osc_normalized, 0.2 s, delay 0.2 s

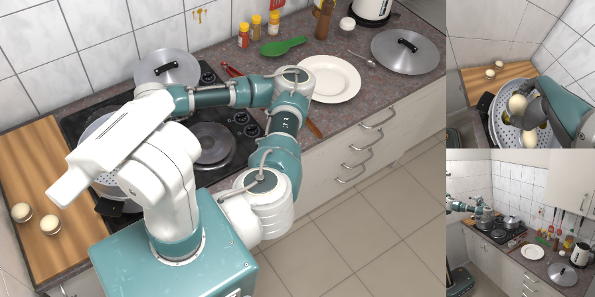R 449 -10 239, -10 14 -98, 79 61 0, 48, tips 15 13 124, 24 76 126, 6 76 125, -10 43 56, -22 42 51. Base. Camera -178 56 1084, 49 -30 -82, -52 -85 -1

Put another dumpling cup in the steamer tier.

[0.008, 0.001, -0.063, 0.000, 0.000, 0.000, 0.31, 0.000, 0.000, 0.000, 0.000, 0.000, 0.000, 0.000, 0.000, 0.000, 0.000, 0.000, 0.000, 0.000, 0.000, 0.000, 0.000, 0.000, 0.000]
